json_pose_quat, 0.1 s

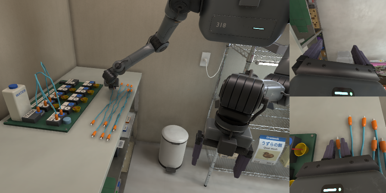R -132 -677 27, -69 -27 -67, -36 93 0, 21. L 535 -31 226, 0 0 -100, 0 100 0, 94. Base. Camera 905 -124 590, -84 -25 -48, -32 95 6
{"right": {"position": [-0.132, -0.677, 0.027], "rotation": [0.398, 0.167, -0.899, 0.074], "gripper": 0.021}, "left": {"position": [0.535, -0.031, 0.226], "rotation": [0.000, 0.000, 1.000, 0.000], "gripper": 0.094}, "base": [0.000, 0.000, 0.000]}

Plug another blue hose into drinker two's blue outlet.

{"right": {"position": [-0.131, -0.677, 0.022], "rotation": [0.397, 0.167, -0.899, 0.074]}, "left": {"position": [0.534, -0.031, 0.226]}}
